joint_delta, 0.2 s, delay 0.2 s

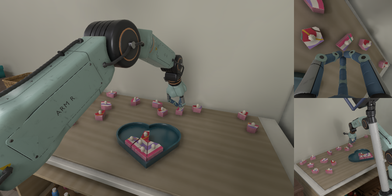R joints 14 45 58 0 41 65, 712 -187 82, 42 -15 -90, 16 -96 23, 4, tips 0 -10 146, 9 5 146, -9 5 146. Torso joints 164. Base. Camera -73 -270 452, 87 28 -40, 32 -95 2

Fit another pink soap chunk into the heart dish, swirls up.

R496605318498521460502t500499500i501501501m499501501 B500500500
